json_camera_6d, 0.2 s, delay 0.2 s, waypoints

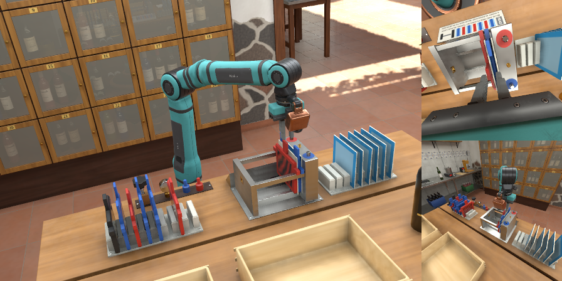R 264 -20 1471, 11 88 46, 96 -22 19, 20. Base. Camera 1829, -12 -88 -46
{"arm": {"position": [0.264, -0.020, 1.471], "rotation": [-0.270, -0.421, 0.866, 0.956, -0.224, 0.190], "gripper": 0.020}, "base": [0.000, 0.000, 0.000]}

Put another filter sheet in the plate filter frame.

{"arm": {"position": [0.352, -0.039, 1.477], "rotation": [-0.271, -0.421, 0.866, 0.956, -0.225, 0.190], "gripper": 0.020}, "base": [0.000, 0.001, 0.000]}
